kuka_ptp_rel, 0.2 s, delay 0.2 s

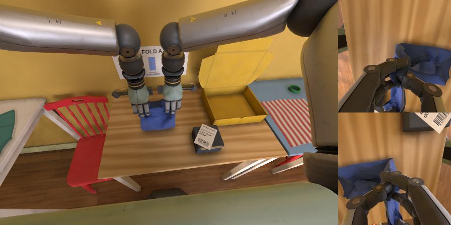R joints 116 16 -116 101 -67 27 -8, 492 -57 164, -10 1 -100, -100 -2 10, 4, tips 0 -13 143, 23 -15 139, 0 10 147, -23 -3 145. L joints 115 19 -114 102 -71 25 -8, 488 72 165, -10 0 -100, 100 1 -10, 1, tips 0 11 143, 23 12 140, 0 -8 148, -23 0 145. Torso joints 685. Base. Head -6 53. Camera 130 -7 623, 60 -6 -80, -10 -99 0

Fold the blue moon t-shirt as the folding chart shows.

R: GRIP(0.0)
L: PTP_REL {A1 -0.02, A2 -0.02, A3 0.00, A4 -0.05, A5 -0.01, A6 0.00, A7 -0.04}
L: GRIP(0.2)
